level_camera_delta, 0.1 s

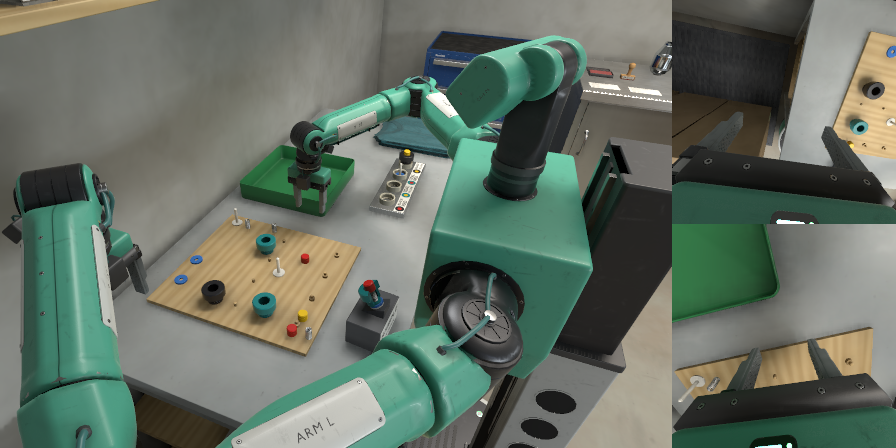R -59 675 988, 2 100 0, 91 -1 -41, 64. L -325 489 420, -1 100 0, 35 0 94, 110. Camera 767, 1 60 80, 100 -2 0

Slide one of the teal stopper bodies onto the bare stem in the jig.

R457500460500500501500 L500500500
